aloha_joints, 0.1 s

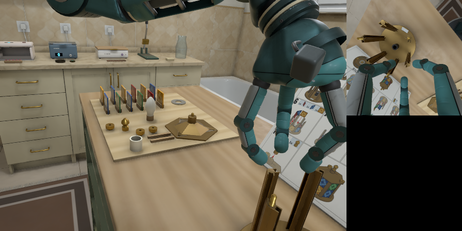R joints 64 42 62 -27 -64 -144, 288 -566 171, -2 -14 -99, 13 98 -14, 45, tips 0 -31 152, 27 15 152, -27 15 152. Torso joints 812. Base. Camera -6 -637 324, 68 63 -39, 70 -71 7
[1.124, 0.726, 1.090, -0.471, -1.115, -2.516, 0.30, 0.000, -0.031, 0.152, 0.027, 0.015, 0.152, -0.027, 0.015, 0.152, 0.812, 0.000, 0.000, 0.000]

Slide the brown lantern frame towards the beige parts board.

[1.124, 0.710, 1.080, -0.477, -1.093, -2.502, 0.28, 0.000, -0.026, 0.152, 0.024, 0.013, 0.152, -0.024, 0.013, 0.152, 0.812, 0.000, 0.000, 0.000]
